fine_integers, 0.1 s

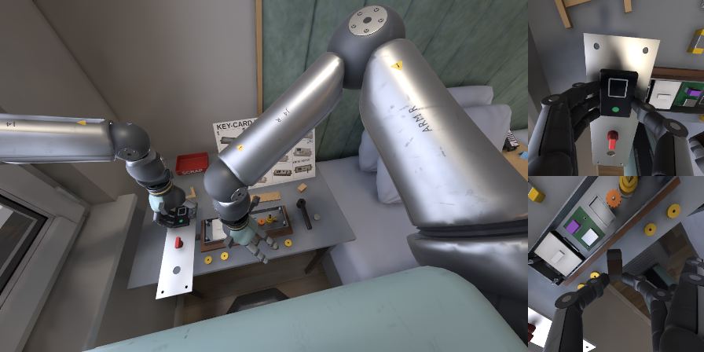R 332 8 111, 1 -2 -100, -60 -80 1, 15, tips 0 -18 145, 23 97 134, 0 15 146, -23 87 141. L 447 202 123, -6 2 -100, 0 -100 -2, 44, tips 0 31 144, 23 -30 146, 0 -30 146, -23 -30 146. Base. Camera 130 -14 656, 63 -13 -77, -20 -98 0
33198,818,11101,29654,-9877,175,1472,0,-1751,14455,2303,9692,13421,0,1491,14605,-2303,8734,14103,44745,20162,12267,-31229,69,930,4366,0,3147,14443,2303,-2989,14589,0,-2988,14616,-2303,-2989,14590,0,0,0

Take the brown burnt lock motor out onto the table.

31858,1391,9738,30995,-3349,92,23,0,-699,14069,2303,9691,13440,0,10,14026,-2303,9212,13730,44747,20130,12362,-31225,69,996,2899,0,-101,13294,2303,-1241,14184,0,-1135,14044,-2303,-1046,13965,-2,-4,-2
